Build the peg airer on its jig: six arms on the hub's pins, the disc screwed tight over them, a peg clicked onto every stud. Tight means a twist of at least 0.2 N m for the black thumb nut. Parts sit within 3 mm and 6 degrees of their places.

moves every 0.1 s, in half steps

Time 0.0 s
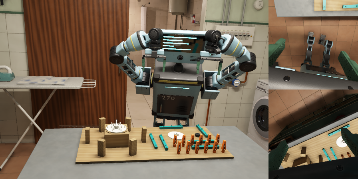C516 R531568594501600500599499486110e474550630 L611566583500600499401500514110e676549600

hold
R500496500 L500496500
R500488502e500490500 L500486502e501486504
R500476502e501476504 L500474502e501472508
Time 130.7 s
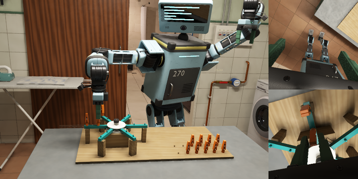C516 R458610510499600500492500600026e451548586 L659520586501600499411500454110e694503644

hold
hold
hold
hold
R502482499
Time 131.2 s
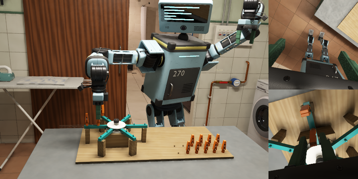C516 R458609510499600500492499600027e451548586 L659520586501600499411500454110e694503644

R508462498
R524442496
R543436492
R567448488
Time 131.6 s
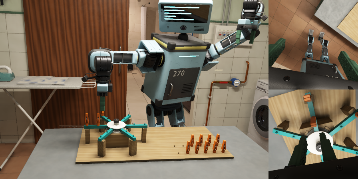C516 R465598508499600500492500600027e452548584 L659520586501600499411500454110e694503644

R586468482
R597488482
R604504480
R604518480500498500500
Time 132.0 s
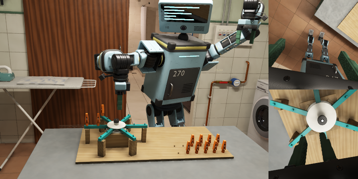C516 R487596504499600500491499600027e457552575 L659520586501600499411500454110e694503644

R606526479
R604530480e544526450
R607534481e550524449
R606534479e555526450
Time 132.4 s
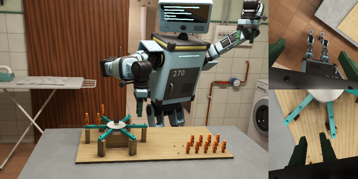C516 R510603500499600500491499600027e467558564 L659520586501600499411500454110e694502644

R606538479
R606536479
R606534479499500498500
R605536482
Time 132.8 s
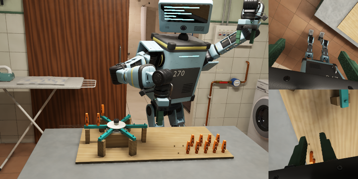C516 R533611495499600501491499600027e481565553 L659520586501600499411500454110e694503644

R605538482
R604538480500498500500
R602538480
R591538483
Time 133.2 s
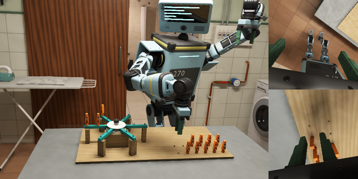C516 R555619491499600501490499599027e500570546 L659520586501600499411500454110e694503644

R575536486
R551530490
R529524494
R514514498
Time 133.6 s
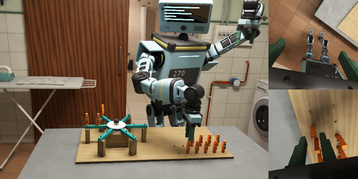C516 R565625489499600501490499599027e512573543 L659520586501600499411500454110e694503644

R504506499
hold
hold
R498512501
R498526501
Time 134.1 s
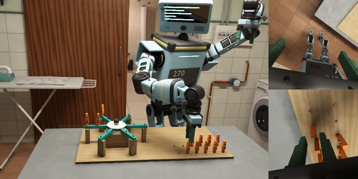C516 R565627489499600501490499599027e512574544 L659520586501600499411500454110e694503644

R498532501
R501530502
R501522502
R500514500
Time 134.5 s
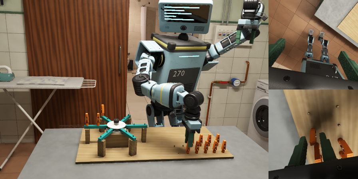C516 R565633489499600501490499599027e512576544 L659520586501600499411500454110e694503644

R500506500
hold
R500500500500500500473
hold
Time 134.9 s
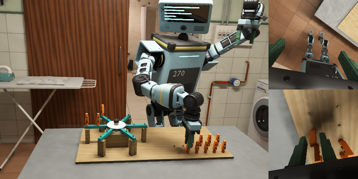C516 R565634489499600501490499599026e513576544 L659520586501600499411500454110e694503644

hold
hold
hold
hold
R500484500
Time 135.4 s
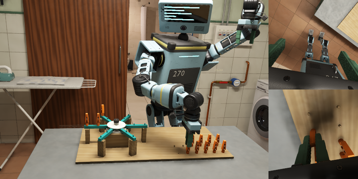C516 R565634489499600501490499599011e513576544 L659520586501600499411500454110e694503644

R498466501
R491454498500498500500
R481452497500494500500
R460454497500488500500
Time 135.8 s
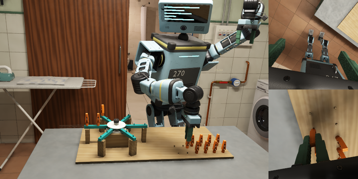C516 R562624488499600500487500599011e508572544 L659520586500600499411500454110e694503644

R438456494500482500500
R417458492502476499500
R404462491502472499500
R396464491500470500500
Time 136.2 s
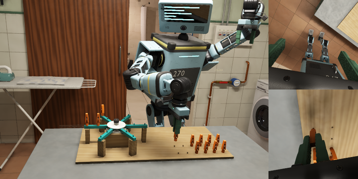C516 R546616487500600501471499596011e498568546 L659520586500600499411500454110e694503644

R394464490500468500500
R395468489500468500500
R394472490500468500500
R394474490500468500500
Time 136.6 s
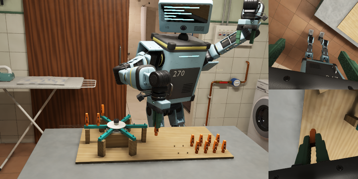C516 R523609485500600501449499586011e485563551 L659520586500600499411500454110e694503644

R392478490500468500500
R394484490500470500500
R393486488499470502500
R395490487499468502500
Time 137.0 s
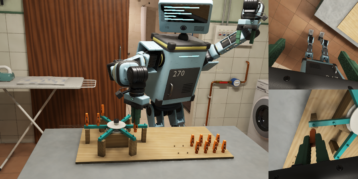C516 R499605483500600501430499572011e477560555 L659520586500600499411500454110e694503644

R395494489500468500500
R394498490500468500500
R400500490500470500500
R413502493498474501500
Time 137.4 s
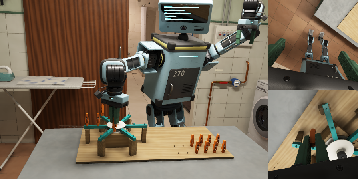C516 R477604481500600501416500554011e475558557 L659520586501600499411500454110e694503644

R432504494498478501500
R455504494501486502500
R474502495501492502500
R489502499
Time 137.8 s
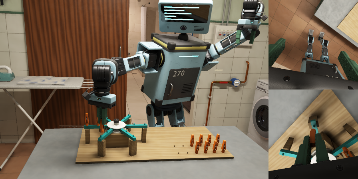C516 R465604480500600501410499543011e477557555 L659520586501600499411500454110e694503644

hold
R498500501
hold
hold
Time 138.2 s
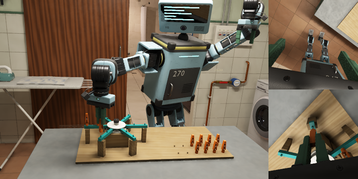C516 R465605480499600501410499543011e477557555 L659520586501600499411500454110e694503644

R501506496500496500500
R500514494
R499518496500498500500
R499518498
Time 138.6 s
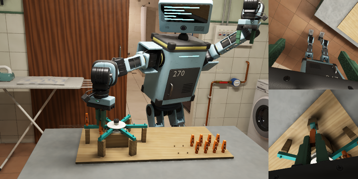C516 R465607479499600501409499541011e478557555 L659520586501600499411500454110e694503644

R500516500
R502514499
R500514500
R500518500
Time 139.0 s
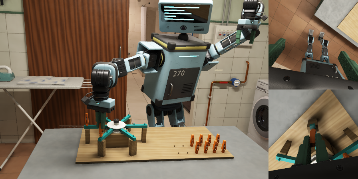C516 R465609479499600500409499541011e478558555 L659520586500600499411500454110e694503644

R500522500
R500522500
hold
hold
R500504500
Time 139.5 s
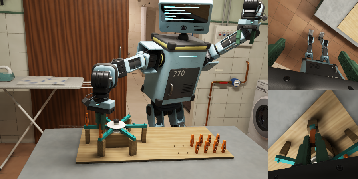C516 R465610479499600500409499541011e478559555 L659520586500600499411500454110e694503644

R500496500
R500494500
hold
hold
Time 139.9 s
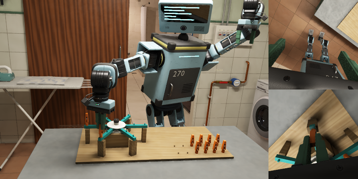C516 R465610479500600501409499541011e478558555 L659520586501600499411500454110e694503644

hold
hold
R500502500
R500504500500500500516
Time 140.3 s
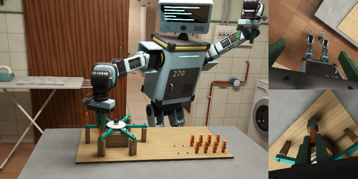C516 R465610479500600501409499541011e478558555 L659520586501600499411500454110e694503644

hold
hold
hold
hold
hold
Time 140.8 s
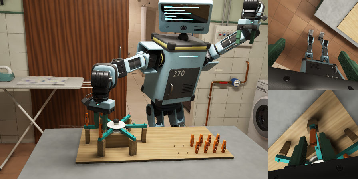C516 R465610479499600501409499541027e478559555 L659520586501600499411500454110e694503644

R500486500
R502470499
R504464501500498500500
R509466502500494500500
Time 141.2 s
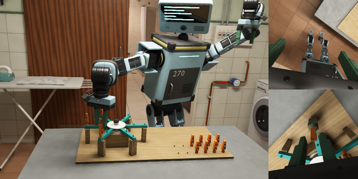C516 R465605479500600501409499541027e478557555 L659520586501600499411500454110e694503644

R525474508500484500500
R547482512500474500500
R572494520500460500500
R591500523500450500500
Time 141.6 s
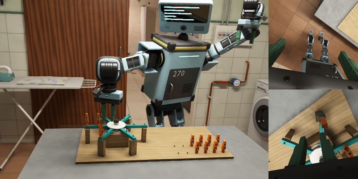C516 R475601482499600500402499522027e474557558 L659520586501600499411500454110e694503644

R601508526500444500500
R605514527502442499500e495502505
R605520527502442499500
R604522525501444498500
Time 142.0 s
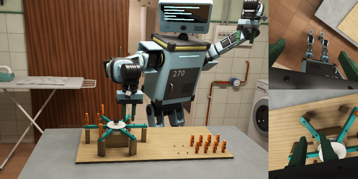C516 R497604487499600500402499480027e473558559 L659520586501600499411500454110e694503644

R607528527501442498500
R605528527499442498500
R605528527499442498500
R605530527502442499500
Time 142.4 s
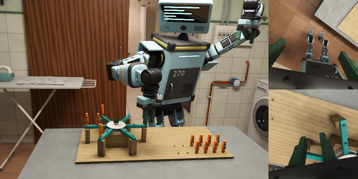C516 R520610493500600500420500440027e477561556 L659520586501600499411500454110e694503644

R604532525500444500500
R604532525500444500500
R602532526500442500500
R603530528499442498500
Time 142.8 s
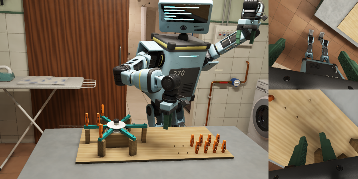C516 R543617498499600500453500412027e487566550 L659520586501600499411500454110e694503644

R605530527501444498500
R602528526500444500500
R596524524500448500500
R582522521500456500500
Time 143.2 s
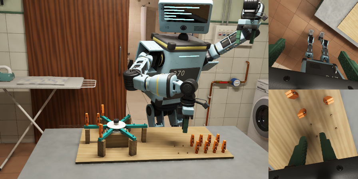C516 R565623504499600501493501400027e501570546 L659520586501600499411500454110e694503644

R560518515499468498500
R536514509499480498500
R516508504
R502502501500498500500
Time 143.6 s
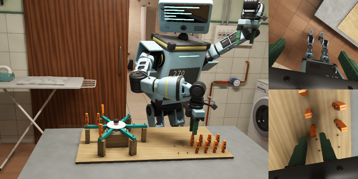C516 R574626506500600500510500401027e508572544 L659520586501600499411500454110e694503644

hold
hold
R502514499
R502528499500498500500
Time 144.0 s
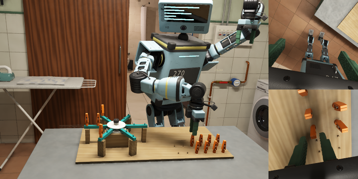C516 R574628506500600500510500401027e508573544 L659520586501600499411500454110e694503644

R502532499
R499528498
R500522500
R501516502
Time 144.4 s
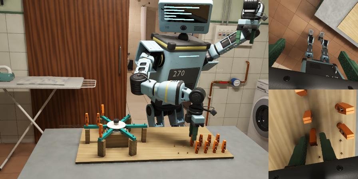C516 R575633506500600500511500401027e508575545 L659520586501600499411500454110e694503644

hold
hold
R499500498500500500473
hold
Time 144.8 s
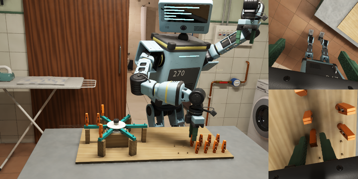C516 R574634506500600500511500401013e509575545 L659520586501600499411500454110e694503644

hold
hold
hold
hold
R500482500
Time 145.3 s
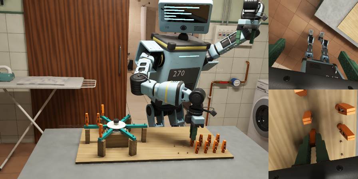C516 R574634506500600500511500401011e509575545 L659520586501600499411500454110e694503644

R498466501
R490458503500504500500
R481458505500506500500
R463456508500510500500
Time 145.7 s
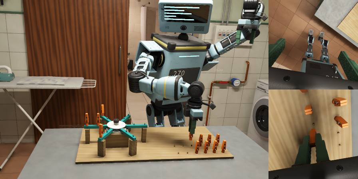C516 R572624507500600500508500400011e506572545 L659520586500600499411500454110e694503644

R445456511500516500500
R424458517502522499500e428472518
R408460519502526499500
R400464521501528502500
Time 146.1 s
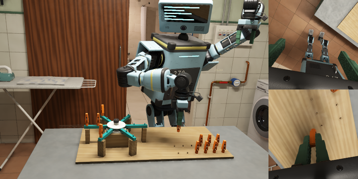C516 R554615510500600500491500400011e491567549 L659520586500600499411500454110e694503644

R396464522501530502500
R394466523502530499500
R394468523502530499500
R394472523501530502500
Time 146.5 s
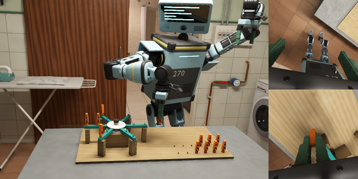C516 R531608516500600500468500405011e472561560 L659520586500600499411500454110e694503644

R394476523501530502500
R396480522500530500500
R396484522500530500500
R395490525502528499500
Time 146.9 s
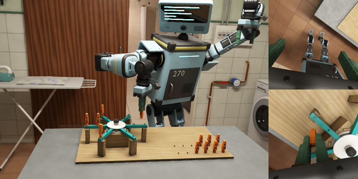C516 R508604521500600500448500415011e457553575 L659520586500600499411500454110e694503644

R397494524502528499500
R396498522500530500500
R396500520501530502500
R398502522501528502500e474476565
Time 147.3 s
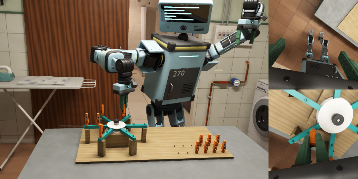C516 R486603526500600501430500428011e449545591 L659520586500600499411500454110e694503644

R406504520500526500500
R419504516500524500500
R435504514501520502500
R457504510500512500500
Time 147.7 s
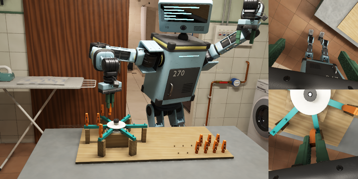C516 R469604530500600501419500441011e446541601 L659520586500600499411500454110e694503644

R474504505500506500500
R488502501
hold
hold
hold
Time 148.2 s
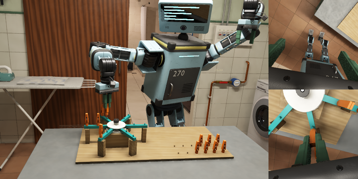C516 R467605530500600501418500442011e445540603 L659520586501600499411500454110e694503644

R504506499500502500500
R505514496
R503518497
R500518500
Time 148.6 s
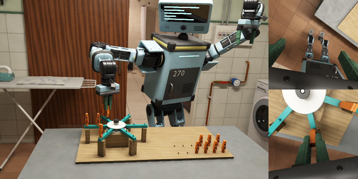C516 R467608530500600501418500443011e446541602 L659520586501600499411500454110e694503644

R500516500
R500516500
R500516500
R500518500
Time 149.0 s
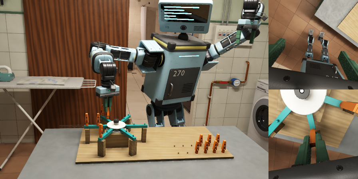C516 R467610530499600500418500443011e446541602 L659520586500600499411500454110e694503644

R500520500
R500522500
R500516500
hold
R500506500
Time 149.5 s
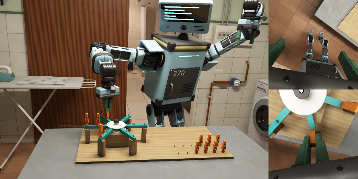C516 R467611530499600500418499443011e446541602 L659520586500600499411500454110e694503644

R500498500
R500496500
hold
hold
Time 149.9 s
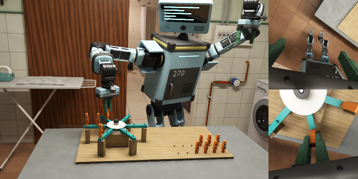C516 R467610530500600501418500443011e446541602 L659520586501600499411500454110e694503644

hold
hold
R500496500
R500494500
hold
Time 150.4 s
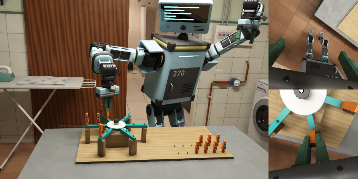C516 R467610530500600501418500443011e446541602 L659520586501600499411500454110e694503644

hold
hold
R501502502
R501506502500500500516
R500506500
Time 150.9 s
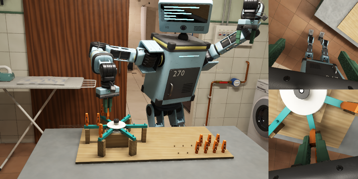C516 R467611530500600500418500443019e446541602 L659520586501600499411500454110e694503644

R500502500
hold
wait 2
R500482500
R502464499e499504504
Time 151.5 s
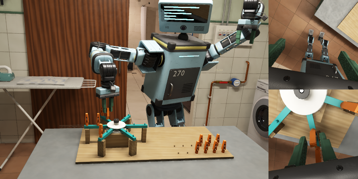C516 R467609530500600500418500443027e446541602 L659520586501600499411500454110e694503644

R510446497500498500500e499506502
R523440492500494500500
R543448484500488500500
R565468478502482499500
